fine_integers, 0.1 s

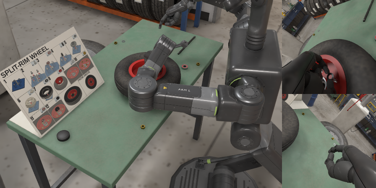R 368 -420 168, 0 1 -100, 100 0 0, 0, tips 33 78 94, 28 110 121, 5 40 64, -10 37 59, -22 37 55. L 393 -148 90, 0 0 -100, -59 81 0, 6, tips 18 -32 106, 18 -62 108, 6 -44 66, -10 -42 58, -22 -41 53. Base. Camera 184 972 940, 18 -73 -66, -97 -24 0
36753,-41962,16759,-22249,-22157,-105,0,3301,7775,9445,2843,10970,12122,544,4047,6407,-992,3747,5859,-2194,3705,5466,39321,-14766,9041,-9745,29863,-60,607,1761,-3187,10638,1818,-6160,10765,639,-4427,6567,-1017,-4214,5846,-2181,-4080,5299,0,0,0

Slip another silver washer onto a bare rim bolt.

36758,-41986,16760,-22253,-22161,-121,0,3270,7767,9497,2838,10970,12121,541,4048,6398,-995,3753,5937,-2134,3710,5513,39074,-14528,7947,-8698,30187,-42,281,1761,-3396,10526,1818,-5960,10665,640,-4426,6680,-1017,-4114,5918,-2162,-4094,5313,9,-22,0
